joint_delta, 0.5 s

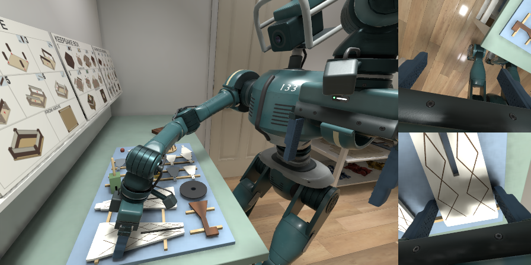R joints 71 -7 -73 47 -134 84 -111, 605 32 811, 30 -9 -95, 29 96 0, 88. L joints 104 70 -71 121 -67 115 -124, 332 301 1072, 0 0 -100, 0 -100 0, 110. Torso joints 336. Base. Camera 612 413 1209, -46 -82 -34, -88 48 4

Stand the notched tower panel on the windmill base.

R506506505513506507500488 L500500500500500500500500 B500500500
